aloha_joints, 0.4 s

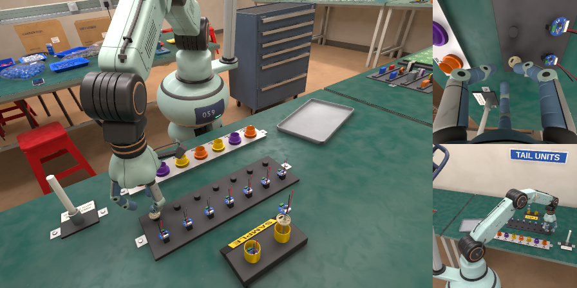R joints 38 49 63 0 63 2, 453 -410 55, -11 -5 -99, 76 -64 -5, 34, tips 0 -25 146, 22 13 147, -22 12 147. Torso joints 227. Base. Camera 853 -441 439, -72 40 -57, 54 84 -9
[0.670, 0.853, 1.108, -0.002, 1.104, 0.034, 0.24, 0.000, -0.025, 0.146, 0.022, 0.013, 0.147, -0.022, 0.012, 0.147, 0.227, 0.000, 0.000, 0.000]

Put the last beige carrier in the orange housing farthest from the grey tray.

[0.686, 0.826, 1.151, 0.123, 1.023, -0.042, 0.24, 0.000, -0.025, 0.146, 0.022, 0.012, 0.146, -0.021, 0.012, 0.147, 0.227, 0.000, 0.000, 0.000]
